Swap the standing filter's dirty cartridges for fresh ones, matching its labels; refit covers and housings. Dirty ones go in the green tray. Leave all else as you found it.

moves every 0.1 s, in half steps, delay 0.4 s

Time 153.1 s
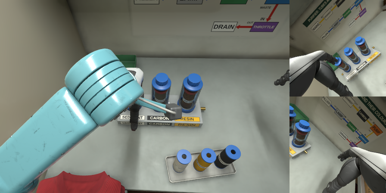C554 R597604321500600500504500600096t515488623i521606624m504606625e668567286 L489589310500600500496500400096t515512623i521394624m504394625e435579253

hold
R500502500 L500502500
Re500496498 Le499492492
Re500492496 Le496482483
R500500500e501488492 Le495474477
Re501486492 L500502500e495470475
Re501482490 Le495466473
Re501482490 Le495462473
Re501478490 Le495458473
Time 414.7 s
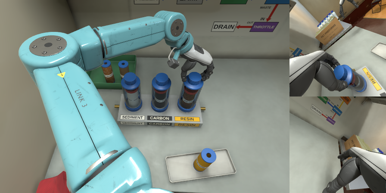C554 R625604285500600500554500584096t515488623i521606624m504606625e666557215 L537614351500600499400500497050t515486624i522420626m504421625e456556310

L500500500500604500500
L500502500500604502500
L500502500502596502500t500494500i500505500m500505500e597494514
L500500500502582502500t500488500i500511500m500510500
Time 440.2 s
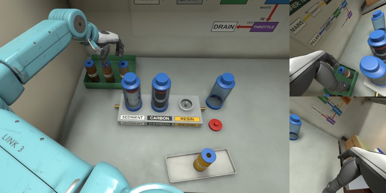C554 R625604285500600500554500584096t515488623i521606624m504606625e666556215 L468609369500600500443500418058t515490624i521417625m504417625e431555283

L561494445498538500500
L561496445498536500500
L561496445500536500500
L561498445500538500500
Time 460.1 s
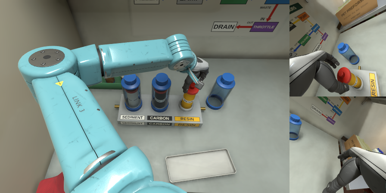C554 R625604285500600500554500584096t515488623i521606624m504606625e666556215 L538622350500600500425500434064t515493624i522414625m504413625e453562308

Lt500490500i500511500m500512500
Lt500492500i500505500m500505500
Lt500498500i500504500m500504500
Lt500497500m500502500
Lt500496499i499504499m500503499
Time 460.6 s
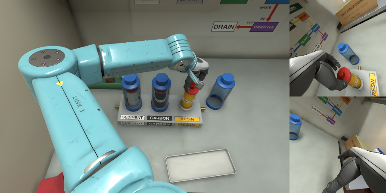C554 R625604285500600500554500584096t515488623i521606624m504606625e666556215 L538622350500600500425500434045t515484624i522424625m504423625e453562308

Lt500499500i499500500m500501500
Lt500495499i500503500m500502500
L500504500t501489497i500507498m500504499
L500510500t500501500i500499500m500499500
L498514500
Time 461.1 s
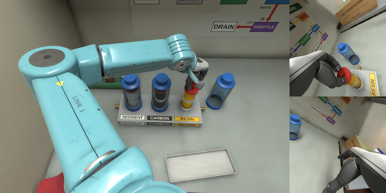C554 R625604285500600500554500584096t515488623i521606624m504606625e666556215 L538622350500600500425500434025t515474624i521434625m504433625e453562308

L500516500t499507502
L500516500t500503501
L498524500t500503501i500498501
L496528500
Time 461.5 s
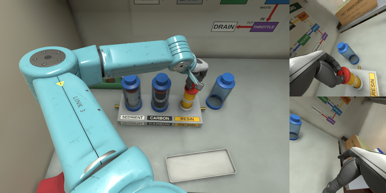C554 R625604285500600500554500584096t515488623i521606624m504606625e666556215 L538623350500600500425500434019t515470623i521436624m504434625e453562308

L496532500
L496534500t500503501
Li501497500
Li501497501
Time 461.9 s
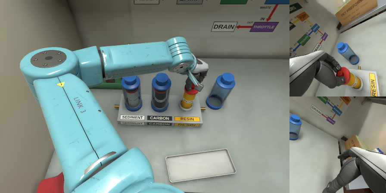C554 R625604285500600500554500584096t515488623i521606624m504606625e666556215 L538623350501600501425501434024t515472624i521434625m504432625e453562308

Lt501503502i501496501
Lt501502501i500498500
Lt501496500i500502500m500502500
Lt501492498i500506498m500503499
Li500506499
L494532499i500504499
L498520502t501497500i500498500m500499500
L498506502t501503501i500494501m500496501
L498476502t501507501i500491501m500494501
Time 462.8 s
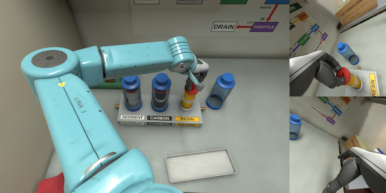C554 R625604285500600500554500584096t515488623i521606624m504606625e666556215 L538623350501600500425501434025t514473624i521433625m504433625e453563308

L504444502t501508501i500492501m500494501
L523422507t500505501
L545424512t500503500i500497500m500498500e533476524
L572444519t500507500i500493500m500493500e560484538
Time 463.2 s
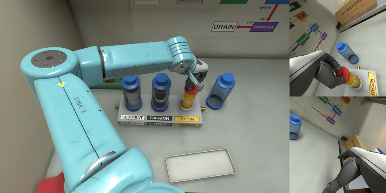C554 R625604285500600500554500584096t515488623i521606624m504606625e666556215 L538624350500600500425500434020t514471623i521436624m504434624e453562308

L590468523t500512500i500488500m500488500e581492544
L598496524t500512500i500488500m500488500
L597516526
L584534523t500504500
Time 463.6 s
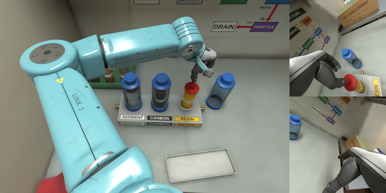C554 R625604285500600500554500584096t515488623i521606624m504606625e666556215 L542610351500600500425500434035t515478624i521428625m504428625e456559310

L566544516
L541540509
L520528504
L506514503
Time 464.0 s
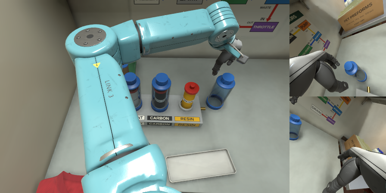C554 R625604285500600500554500584096t515488623i521606624m504606625e666556215 L560607356500600500425500434058t515489624i521416625m504416625e474559319

L502506502
hold
hold
hold
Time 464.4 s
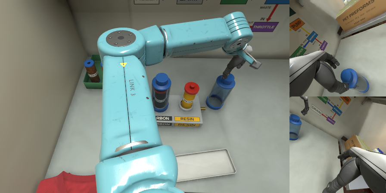C554 R625604285500600500554500584096t515488623i521606624m504606625e666556215 L572614359500600500425500434062t515492624i521415625m504415625e485563321

L498508500
L500520500t500496500i500504500m500503500
L500534500t500494500i500506500m500505500
L500542500t500495500
L500536500t501491500i500505500
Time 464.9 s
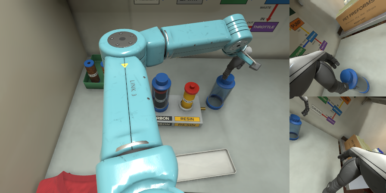C554 R625604285500600500554500584096t515488623i521606624m504606625e666556215 L573616360500600500425500434062t515492624i521415625m504415625e485563321

L500526500t500499500i500502500m500502500
L500514500t500495500i500507500m500507500
L500508500t500491500i500511500m500512500
Lt500496500i500504500m500505500
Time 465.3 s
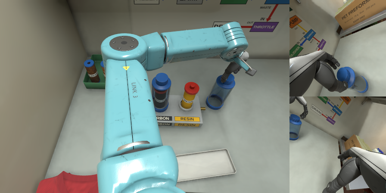C554 R625604285500600500554500584096t515488623i521606624m504606625e666556215 L572622360500600500425500434053t515487624i521420625m504419625e485566321

Lt501490498i499505499m500500499
Lt502478494i499512497m500502498
Lt503469490i499519495m501507497
L500498500i499520494
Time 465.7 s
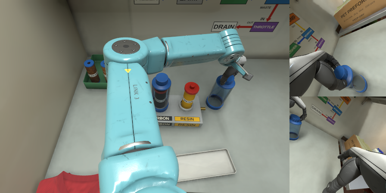C554 R625604285500600500554500584096t515488623i521606624m504606625e666556215 L573625360500600500425500434043t515483624i521425625m504424625e486568321

L500488500t503470490i499524493m501511497
L500472500e500482502
L498444500e496470503
L494420499t503469490e490462503
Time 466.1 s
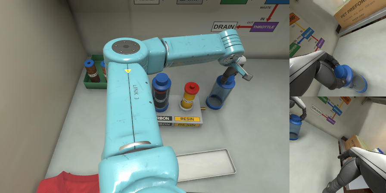C554 R625604285500600500554500584096t515488623i521606624m504606625e666556215 L573626360500600500425500434036t515477624i521426625m504427624e486568321

L488402497
L480392496
L471392492
L461396489
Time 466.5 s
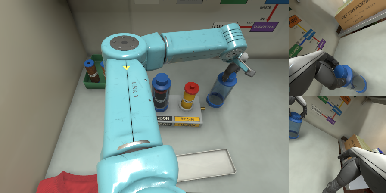C554 R625604285500600500554500584096t515488623i521606624m504606625e666556215 L572620359500600500425500434035t515478624i521427625m504428624e485564321

L449404486
L437410484e454464484
L424424482e438468476
L414440479e433482471
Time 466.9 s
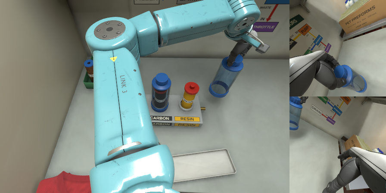C554 R625604285500600500554500584096t515488623i521606624m504606625e666556215 L568598358500600500425501434035t515478624i521427625m504428624e480556321

L412470477
L420494480
L443510485
L469514492
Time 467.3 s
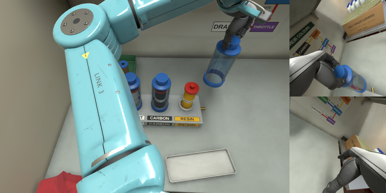C554 R625604285500600500554500584096t515488623i521606624m504606625e666556215 L555579355500600501425501434035t515478624i521427625m504428624e470549317

L488510497
L496504500
hold
hold
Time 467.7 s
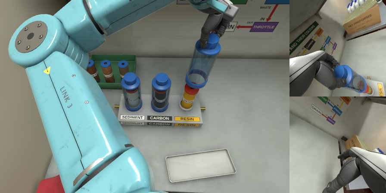C554 R625604285500600500554500584096t515488623i521606624m504606625e666556215 L540576351501600501425501434035t515478624i521427625m504428624e456550310

hold
L502506498
L502516498
L500532498
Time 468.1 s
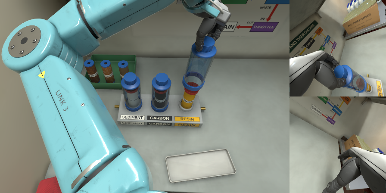C554 R625604285500600500554500584096t515488623i521606624m504606625e666556215 L537578350500600500425500434035t515478624i521427625m504428624e454550309

L500544500
L500560500t502469490m500509498
L500572500
L500578500
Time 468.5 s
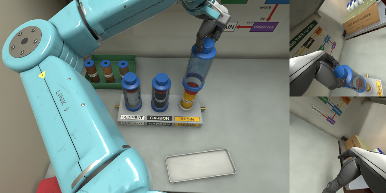C554 R625604285500600500554500584096t515488623i521606624m504606625e666556215 L537579350500600500425500434035t515478624i521427625m504428624e454551309

L500578500
L500574498
L498566498
L498550500
